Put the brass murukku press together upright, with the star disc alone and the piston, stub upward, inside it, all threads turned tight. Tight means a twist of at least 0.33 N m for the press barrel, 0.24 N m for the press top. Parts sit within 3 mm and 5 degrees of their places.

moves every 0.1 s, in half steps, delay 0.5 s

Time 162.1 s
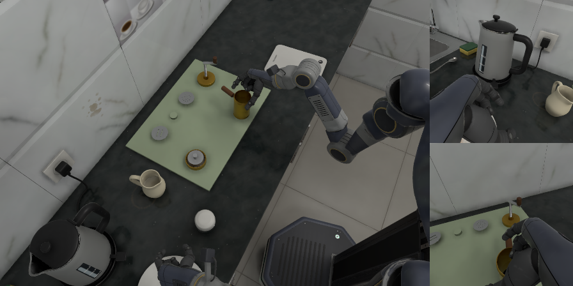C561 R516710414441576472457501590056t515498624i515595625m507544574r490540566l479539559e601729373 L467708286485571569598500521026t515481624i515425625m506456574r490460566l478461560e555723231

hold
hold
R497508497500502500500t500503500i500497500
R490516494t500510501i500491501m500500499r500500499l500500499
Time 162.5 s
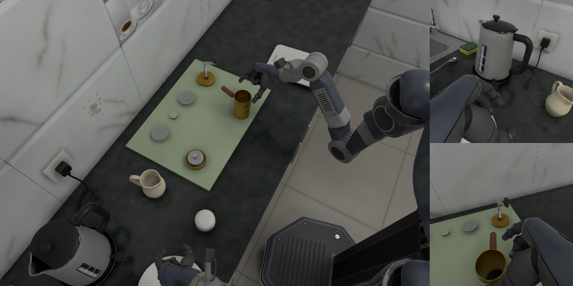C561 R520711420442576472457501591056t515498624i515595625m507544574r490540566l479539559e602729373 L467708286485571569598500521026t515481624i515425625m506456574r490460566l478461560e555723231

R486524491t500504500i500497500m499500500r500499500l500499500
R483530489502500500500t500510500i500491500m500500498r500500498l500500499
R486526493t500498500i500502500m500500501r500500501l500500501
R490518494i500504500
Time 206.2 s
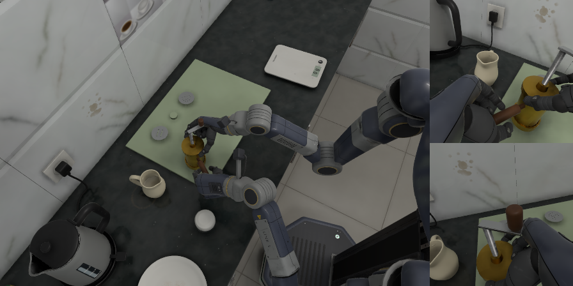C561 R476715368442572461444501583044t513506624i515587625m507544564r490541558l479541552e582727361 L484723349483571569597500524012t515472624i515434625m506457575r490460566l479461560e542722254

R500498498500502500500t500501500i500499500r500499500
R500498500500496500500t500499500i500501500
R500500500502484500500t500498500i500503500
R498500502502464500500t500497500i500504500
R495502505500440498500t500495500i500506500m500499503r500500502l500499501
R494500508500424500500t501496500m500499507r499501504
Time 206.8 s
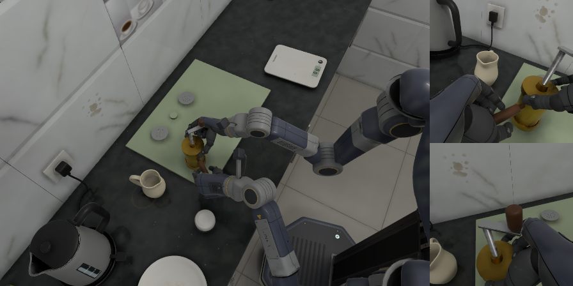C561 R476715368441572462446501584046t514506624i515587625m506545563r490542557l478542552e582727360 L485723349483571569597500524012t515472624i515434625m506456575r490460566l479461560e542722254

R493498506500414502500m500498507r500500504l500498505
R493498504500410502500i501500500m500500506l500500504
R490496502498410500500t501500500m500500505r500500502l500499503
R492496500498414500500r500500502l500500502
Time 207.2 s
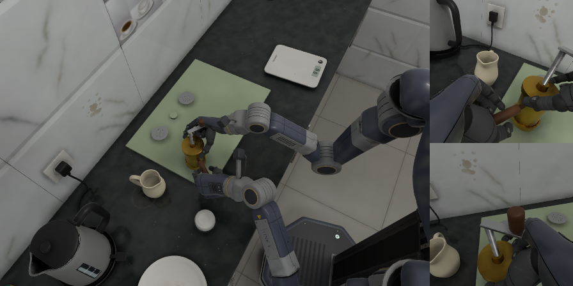C561 R475715368448572455435500576050t513503624i514590625m506545563r490541557l478542552e581727362 L485723349483571569597500524012t515472624i515434625m506456575r490460566l479461560e542722254

R494496499500426502500r500500502
R495496497500436502500r500500502l501500502
R499496496500448500500r500500502
R501498496500464500500r500500502
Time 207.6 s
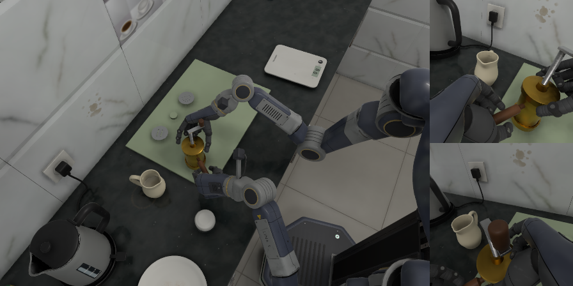C561 R474715368484572433403500524055t514499624i515594625m506543571r490541561l478540556e570720373 L484723349483571569597500524012t515472624i515434625m506456575r490460566l479461560e543722254

R501500496500480502500l500500501
Rr500499501
hold
hold
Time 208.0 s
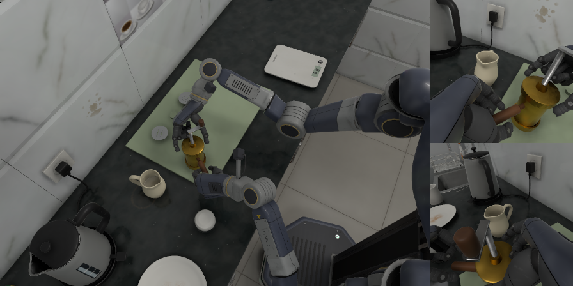C561 R474715369524572435406500466055t515499624i515594625m506543574r490541563l478540558e553702384 L484723349483571569597500524012t515472624i515434625m506456575r490460566l479461560e543722254

Rt500507500i500493500
R502498500502502498500t500513500i500487500
R504498499502512498500t500512500i500488500
R504498499500526500500t500504500i500497500
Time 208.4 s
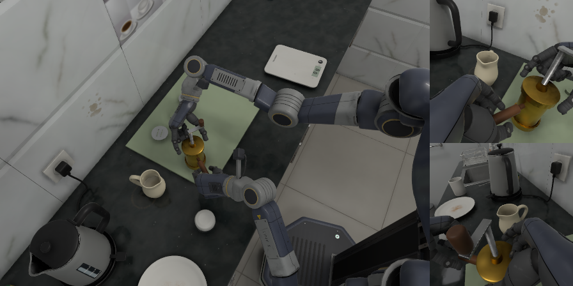C561 R474715368535572440414499449055t515499624i515594625m506543574r490540565l478539559e548692386 L484723349483571569597500524012t515472624i515434625m506456575r490460566l479461560e543722254

R506500501500542502500t501510500i500492500m500500497r500501498l501500498
R509500502500556502500t502515500i501487500r500500497
R510500500500566500500t502516500m500500497r500500497l501500497
R512500497500576500500t502518500i501485500m500500497r500500497
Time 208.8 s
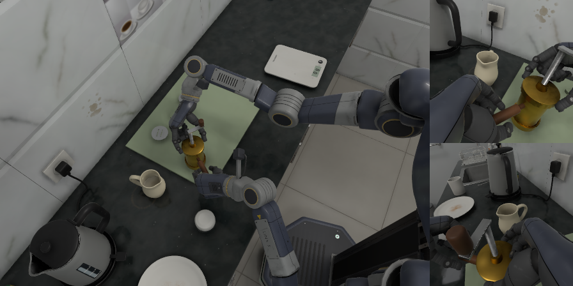C561 R474715368534572440413501451046t514505624i515587625m506543574r490540566l478539559e548692386 L484723349483571569597500524012t515472624i515434625m506456575r490460566l479461560e543722254

R512500497500582500500i500485499m500500497r500500497l500500498 Li500501500
R513500493500588500500m500500497r500500497l500500498
R510500492500590500500m500500497r500500497l500500498
R510500492500586500500 Li500501500
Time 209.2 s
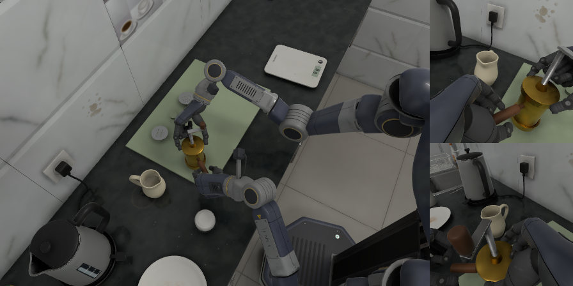C561 R474715369511572432401500484045t515505624i515586625m506543571r490540564l479540558e557707382 L485723349483571569597500524012t515472624i515434625m506456575r490460566l479461560e543722254

R508500490500576500500m500500497r500501498l500501498
R505500493502554502500
R501498496502532502500
R500498498500516500500m500501499r499501499l500501498
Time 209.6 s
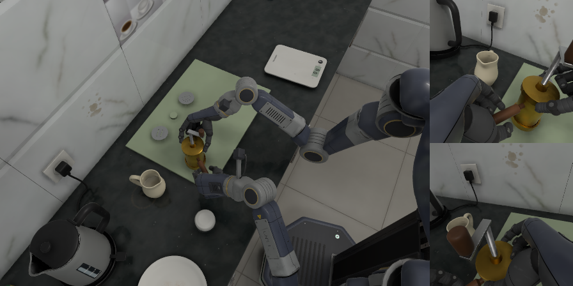C561 R475715369468573439412500547045t515505624i515586625m507543567r490540560l479540555e574723370 L485723349483571569597500524012t515472624i515434625m506456575r490460566l479461560e543722254

hold
hold
Rt502516500i502486500m500501499r500501499 Li500501500
Rt501507500i501494500
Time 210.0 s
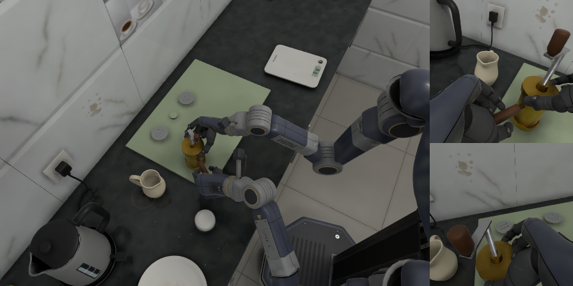C561 R476715369442572462444499583045t515505624i514586625m507543564r491541558l479541553e583727361 L485723349483571569597500524012t515472624i515434625m506456575r490460566l479461560e542722254

R498500500502488500500t500499500i500501500m500499500r500500501
R496500501502472500500t500498500i500502500m500499501r500499501
R495500503500448498500t500497500i500503500
R495502505500428498500t500497500i500504500
R494500508500416498500t500497500i500506500m500500504r500500502l500500502
R491498506498410500500m500500506r500500504l500499503
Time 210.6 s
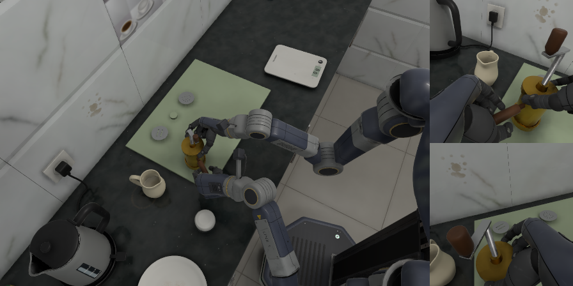C561 R476715369440572464448499585046t514504624i515586625m506545563r490542556l478541551e583727360 L485723349483571569597500524012t515472624i515434626m506456575r490460566l479461560e542722254

R492496502498410500500m500500506r500499503l501498506
R492496500500412500500m500500506r500498504l500499503
R493496497500422500500r500498503
R495496497498432500500i501500500m500500503r500500502l500500502
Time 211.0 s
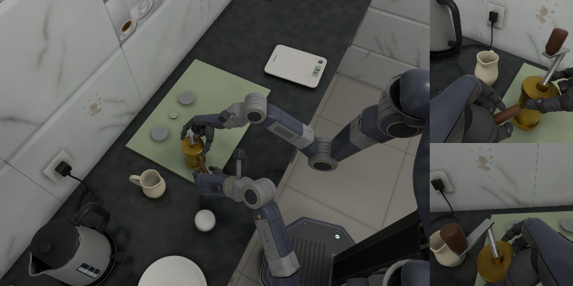C561 R475715368458573446421500561051t515501624i514590625m507544564r490541557l478541551e579725365 L485723349483571569597500524012t515472624i515434626m506457575r490460566l479461560e542722254

R497498497500442500500r500500502
R497498497500456500500
R499498496500470500500r500500502l500500502
Rr500501501
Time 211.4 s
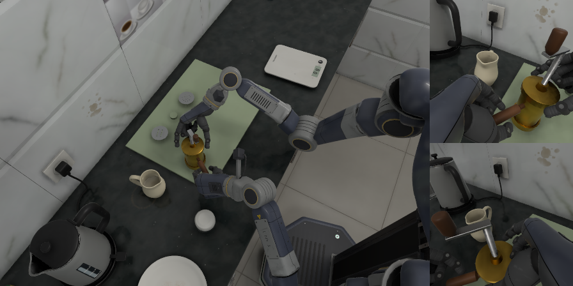C561 R474715369502572431400501498055t514499624i514594625m507544571r490540561l478540556e563713379 L484723349483571569597500524012t515472624i515434626m506457575r490460566l479461560e543722254

Rr500501501l501500501
hold
R503498497500500500500
Rt501506500i500494500l500499500
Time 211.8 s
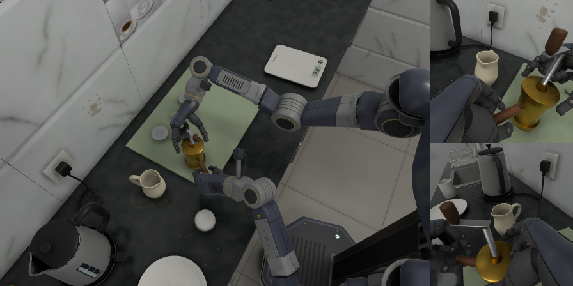C561 R474715369532572438411501455055t514499624i515594625m506544574r490539564l478540558e549695386 L484723349483571569597500524012t515472624i515434626m506457575r490460566l479461560e543722254

R502500498t501512500i500487500
R502500500502504500500t501512500i500488500
R504498499502514500500t500501500i500499500 Li500500499
R506498501500528502500t500507500i500494500m500500499r500500498l500500499
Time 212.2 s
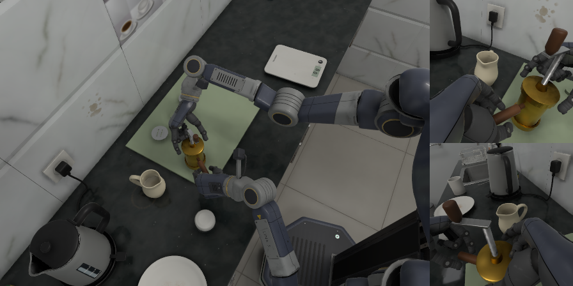C561 R474715369535572440414501450055t514499624i515594625m506544574r490540566l479540559e547692386 L485723349483571569597500524012t515472624i515434626m506457575r490460566l479461560e543722254

R509498502500546502500t501513500i500488500m500500497r500500497l501500497
R511500502500558500500t502515500i501487500r500500497
R512500499498568500500t502517499i501485499m500500497r500500497l501501497
R512500497500576500500m500500497r500500497 Li500500501
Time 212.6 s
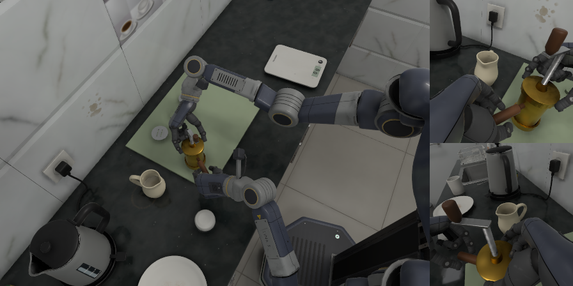C561 R474715369534572440412501452046t515505624i515587625m506544574r490540566l479539559e548692386 L485723349483571569597500524012t515472624i515434626m506457575r490460566l479461560e543722254

R513500495500582500500m500500497r500500497l500500498
R513500493500588500500t501516500m500500497r500500497l500500498
R512500491500588500500 Li500501500
R510500490500584500500m500500497r500501498l500501498
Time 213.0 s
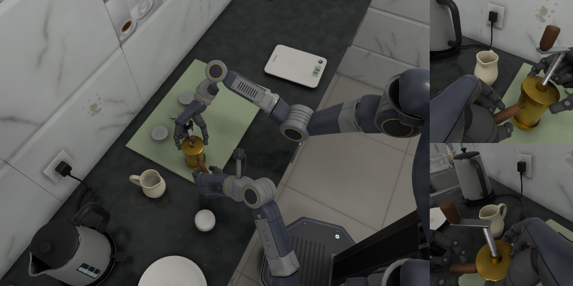C561 R474715369509572432401501487045t515505624i516587625m507544571r490540563l479539557e558708382 L485723349483571569597500524012t515472624i515434625m506456575r490460566l479461560e543722254

R508500490500572500500
R505498493500550502500i500484499m500500497r499501498l500501498
R503498495500528500500
R502498498500512500500
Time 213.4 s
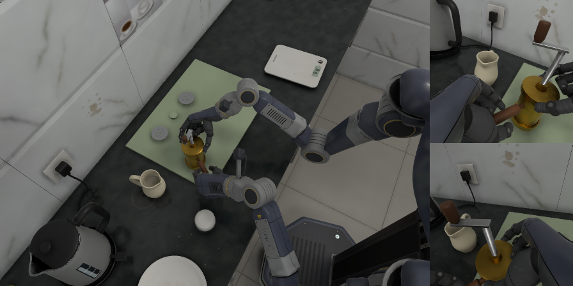C561 R475715369466572440413501550045t515506624i516586625m507544567r490540559l479540554e575723370 L485723349483571569597500524012t515472624i515433626m506457575r490460566l479461560e543722254

Rt502516499m500501499r500502499l500501499
hold
hold
Rt501509500i500492500
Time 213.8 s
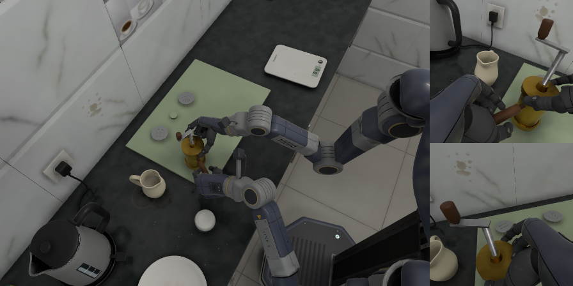C561 R476715368442571461445500583045t514506624i515587625m507544564r490541557l478541552e583727361 L484723349483571569597500524012t515472624i515434626m506457575r490460566l479461560e542722254

Rt500501500i500499500r500499500
R500498500500488500500t500499500i500501500 Li500501499
R498500502500472500500t500498500i500503500
R497500505502450498500t500497500i500503500
R495500505502428498500t500494500i500506500m500499503r500499502l500499502
R491500506500416500500t500496500m500499507r500499506l501497503
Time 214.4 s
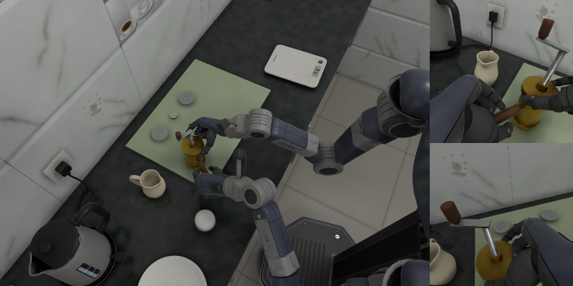C561 R476715368441572463447500585046t514505624i514587625m507545563r490543556l478542550e583727361 L485723349483571569597500524012t515472624i515434626m506457575r490460566l479461560e542722254

R491498504498410502500t501499500i501503500m500498507r500499504l500499504 Li499500500
R492496502500410502500m500500506r500500503l500499503
R492496502500414500500m500500505r500500502l501499505
R492496500500424500500l501499504
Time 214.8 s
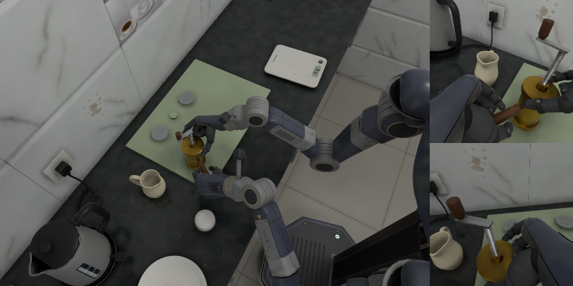C561 R475716368455573448425501566051t514502624i514591625m507545563r490542556l478542551e581727364 L485723349483571569597500524012t515472624i515434625m506456575r490460566l479461560e542722254

R493496497500432502500r500500502l501500503
R497498495500440500500r500500502
R499498494500456500500r500500502l500500501
R499498496500472502500r500500502
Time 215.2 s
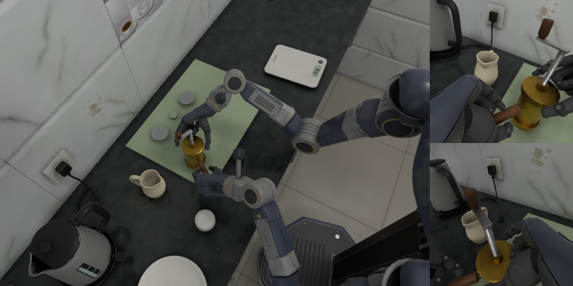C561 R474716369496573431400500505055t515500624i515595625m507543571r490541561l478539555e568718376 L484723349483571569597500524012t515472624i515434625m506456575r490460566l479461560e543722254

Rr500500502
R504500499502496500500
R504500499
hold
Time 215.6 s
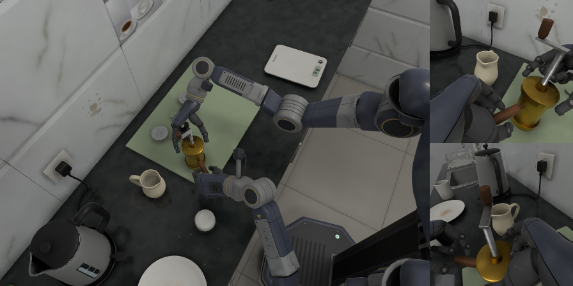C561 R474715369530572437410500457055t515500624i515595625m507543574r490540564l479539559e552699385 L484723349483571569597500524012t515472624i515434625m506456575r490460566l479461560e543722254

R502498498500502500500t500507500i500492500 Li500500501
Rt500513500i500486500
R503500497500504500500t500505500i500498500 Li500501500
R504500499500514500500t500505501i500497501r500500499
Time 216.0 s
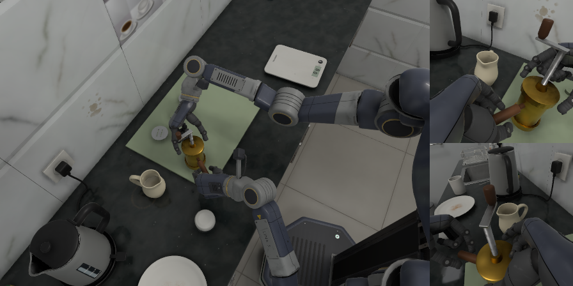C561 R474715369536572441414500449055t515500624i515595625m507543574r490540566l479539559e548692386 L485723349483571569597500524012t515472624i515434625m506456575r490460566l479461560e543722254

R506500501500528500500t500510500i500491500m500500497r500500497l500501498
R508500500500546500500t501515500i501485500l501500497
R510498500500558500500i501487500m500500497r500500497l501501497
R512500497500568500500t501516499i501486499m500500497r500500497l501501498
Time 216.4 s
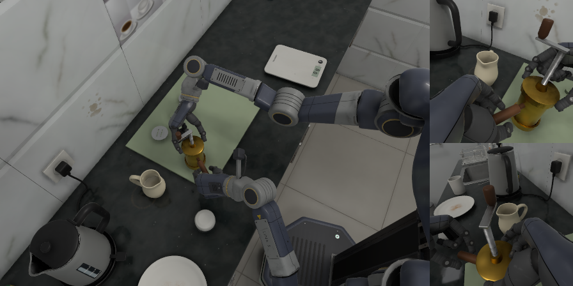C561 R474715369535572440414500450046t515505624i515587625m507543574r490540566l479539559e548692386 L485723349483571569597500524012t515472624i515433626m506457575r490460566l479461560e543722254

R512500497500576500500m500500497r500500497l500500498
R513500495500582500500m500500497r500500497l500500498
R513500493500588500500
R512500491500590500500m500500497r500501497l500501498
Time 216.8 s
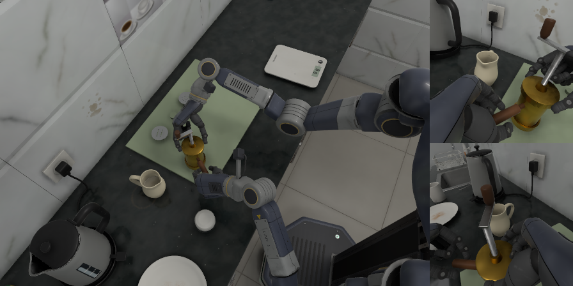C561 R474716369518572433403500474045t515506624i515587626m507543571r490540563l479539557e555703384 L484723349483571569597500524012t515472624i515434626m506457575r490460566l479461560e543722254

R510500490500586500500
R508498490500572500500 Li500501499
R505498493500550502500t502515500i500485500m500501498r499501498l500501498
R503498495502528502500
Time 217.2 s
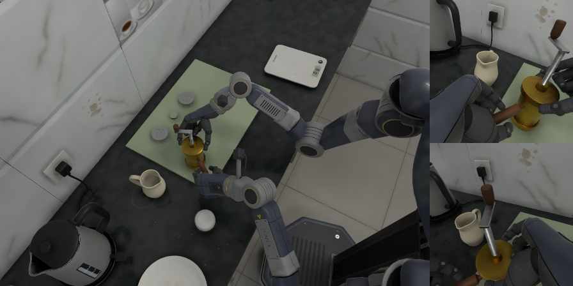C561 R475716369478573435406501533044t515506624i516587625m507543567r490540560l479540554e571720374 L485723349483571569597500524012t515472624i515434626m506457575r490460566l479461560e543722254

R502498498502512500500
Li500501500
hold
hold
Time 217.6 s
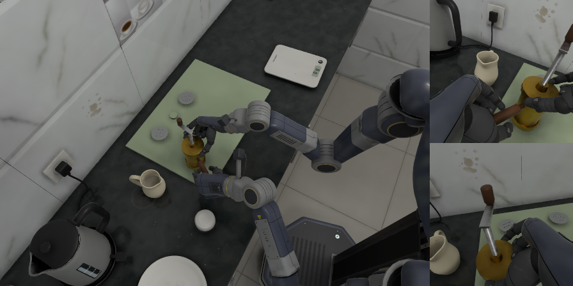C561 R476715368445572458440501580044t514506624i515587625m507543565r490541557l479541552e582727363 L484723349483571569597500524012t515472624i515434625m506456575r490460566l479461560e542722254

Rt501509500i500492500r500501500
R500498498500498500500t500501500i500499500r500501500
R500500500500488500500t500499500i500501500r500499500
R498500502500474500500t500497500i500502500r500499500 Li500501500
R497500503500450500500t500497500i500503500
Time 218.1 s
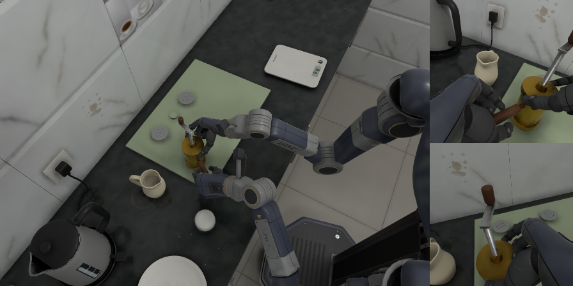C561 R476715368441572464447500585045t514506624i515587626m507544563r490542556l478542551e583727361 L484723349483571569597500524012t515472624i515434625m506456575r490460566l479461560e542722254

R495500505500430500500t500495500i500505500m500500502r500500502l500499501
R494500508500416500500t501497500i501504500m500499506r500501504l500499504
R491498506498410500500t501498500m500499507r500499504l500499503 Li500501500
R490496502498410500500m500500506r500499503l501499505
R492496500500412500500m500500505r500498504l500500503
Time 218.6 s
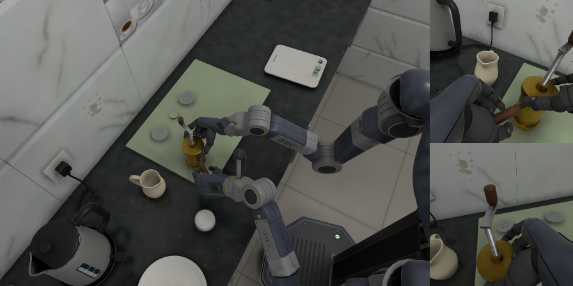C561 R475716368445572458439500579048t514504624i514589625m507544563r490541556l478542551e582727362 L485723349483571569597500524012t515472624i515434625m506456575r490460566l479461560e542722254

R494494499500422502500r500498503l500500503
R493494497498432502500r500499503
R495496497498444500500r500500502
R499498496500458500500l501500501
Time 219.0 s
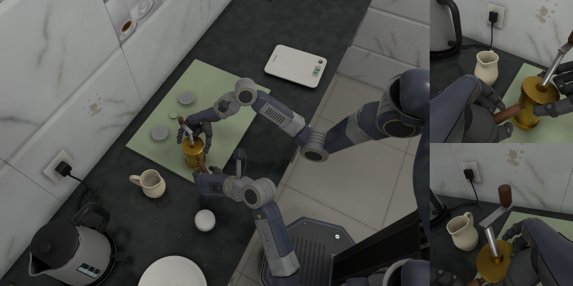C561 R474716368479572434405501531054t515500624i515594625m507543569r490541560l478540554e573721373 L485723349483571569597500524012t515472624i515434625m506456575r490460566l479461560e543722254

R501500496502472500500r500501501
Rr500501501
Rl500499501 Li500500501
hold
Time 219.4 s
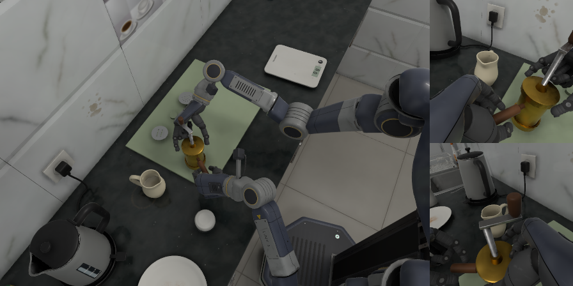C561 R474715369520572433404500471054t515500624i515594625m507543574r490539564l478540558e556704384 L484723349483571569597500524012t515472624i515435625m506457575r490460566l479461560e543722254

hold
Rt500507500i500493500 Li500501499
R502498498500502500500t500512500i500488500
R504498499500512500500t500512500i500488500
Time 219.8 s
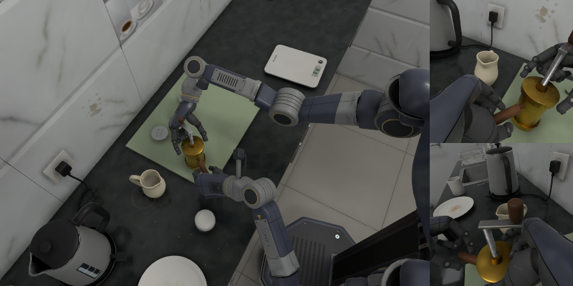C561 R474715368535572440413500450054t515500624i515594625m507543574r490540565l479540559e548692386 L484723349483571569597500524012t515472624i515434625m506457575r490460566l479461560e543722254

R504498501500526500500t500502500i500499500
R506500501500542502500t501508501i500494501m500500498r500500498l500500498
R510500500500556500500t501514500i501488500m500500497r500500497l501500497
R512500499500568500500t501515500m500500497r500500497
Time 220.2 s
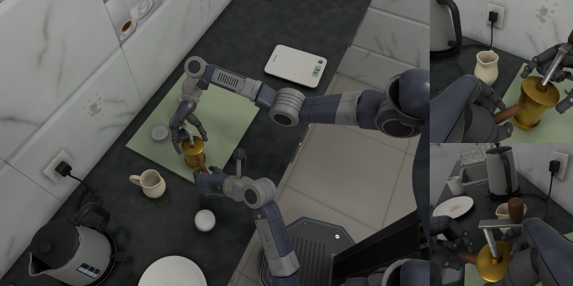C561 R474715368535572440413500451048t515503624i515589625m507543574r490540566l479539560e548693386 L485723349483571569597500524012t515472624i515434626m506457575r490460566l479461560e543722254

R512500497500580500500t502515499i501487499m500500497r500500497l501501497
R513500495500586500500m500500497r500500497
R513500493500588500500m500500497r500500497l500500498 Li500502499
R510500492498588500500m500500497r500500497l500500498
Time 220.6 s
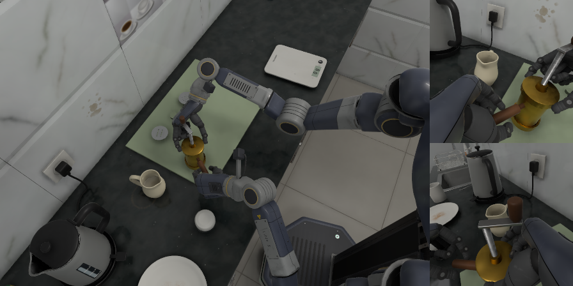C561 R474715369518572433404500473046t515504625i515587626m507543573r490540565l478539558e555703385 L485723349483571569597500524012t515472624i515434626m506456575r490460566l479461560e543722254

R510500490498586500500
R506500490500572500500t502515500m500500497r500501498l500501498 Li500501500
R505498493502550500500
R501498496502528500500
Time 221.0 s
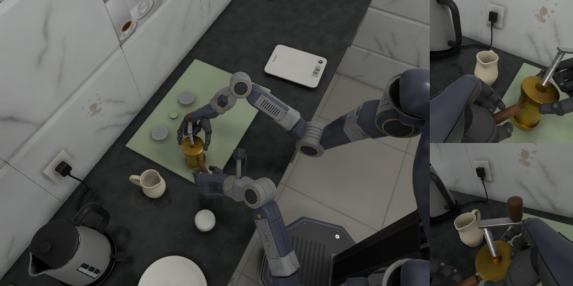C561 R475716369477572435406500534045t515505624i516586625m507543568r490540561l479540555e572720374 L485723349483571569597500524012t515472624i515434625m506456575r490460566l479461560e543722254

R500498498500512500500t503515500m500501498r499501499l500501499
hold
hold
Rt502512500i500490500r500501499 Li500501500
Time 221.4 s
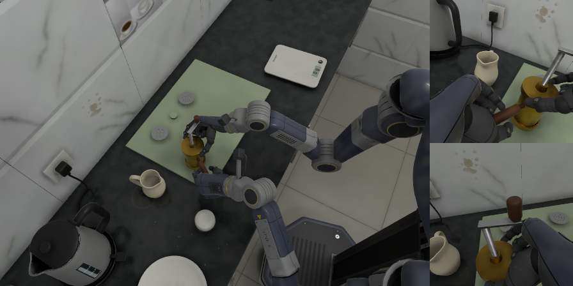C561 R476715369445572458440501580045t514505624i515586625m507543565r490540558l479540552e583727363 L485723349483571569597500524012t515472624i515434625m506456575r490460566l479461560e542722254

Rt501505500i500496500
R500500500500488500500t500499500i500501500r500499500
R498500500500472500500t500498500i500502500r500499501
R495500503500450500500t500497500i500503500
R495500505500430500500t500496500i500504500
R493500506500416500500i501505500m500499505r500500502l500500502
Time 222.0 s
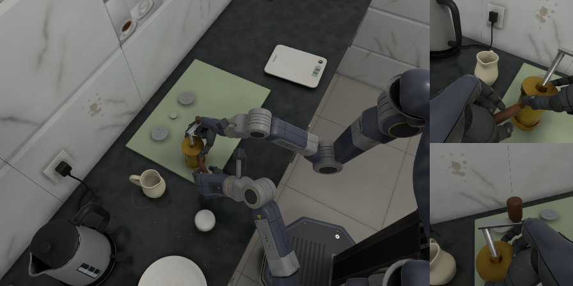C561 R476715369441572463447501585046t514505624i515586625m507544563r490542557l478542551e583727362 L485723349483571569597500524012t515472624i515434625m506456575r490460566l479461560e542722254

R491498506500410502500t501498500m500498507r500499506l500499503
R493496504500410502500i500502500m500499508
R492496500500412502500m500500506r500500503l501498505 Li500500501
R493496497500420502500r500500502
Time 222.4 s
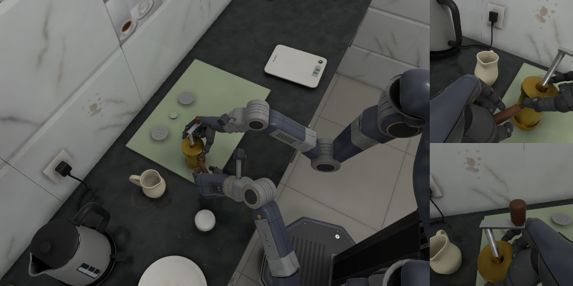C561 R475716368451572451430501572050t514502624i515589625m507544563r490541557l478542551e581726364 L485723349483571569597500524012t515472624i515435625m506456575r490460566l479461560e542722254

R495498497500432500500m500501502r500500502l500500503
R497498497500444500500r500500502l500500502 Li500500499
R499498494500458500500r500500502
R499498496500472500500m500500501
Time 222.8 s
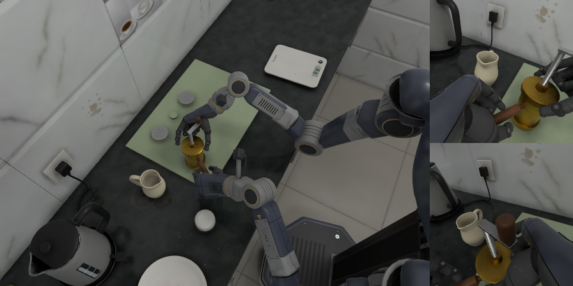C561 R474716369491572431401500514054t515499624i515594625m507543570r490540562l478541554e568718377 L484723349483571569597500524012t515472624i515435625m506456575r490460566l479461560e543722254

R502498498
hold
hold
hold
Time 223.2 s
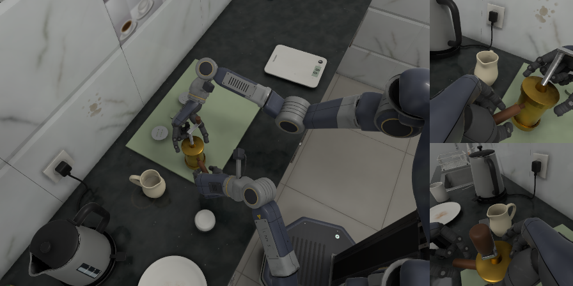C561 R474716369527572436408500461055t515499624i515594625m507544574r490540565l478540558e553699386 L484723349483571569597500524012t515472624i515434626m506457575r490460566l479461560e543722254

Rt500508500i500493500
R502500498502502500500t500513500i500488500
R504500499500512500500t500512500i500488500
R506498499500524502500t500504500i500498500m500500499
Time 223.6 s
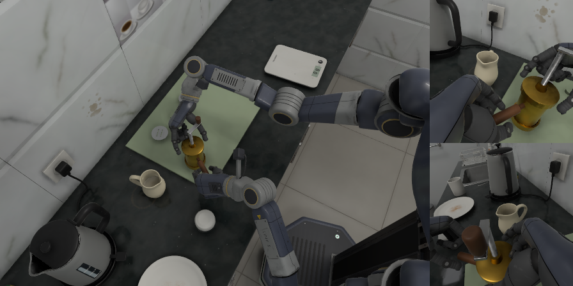C561 R474715369535572439413500450055t515499624i515594625m507544574r490540566l478539559e548692387 L485723349483571569597500524012t515472624i515434625m506456575r490460566l479461560e543722254

R508498500500542502500t501509501i501493501m500500497r500501498l501500498
R510500500500556500500t501515500i501488500r500500497
R510500500500566500500m500500497r500500497l501500497
R512500497500576500500t501516499i500486499m500500497r500500497
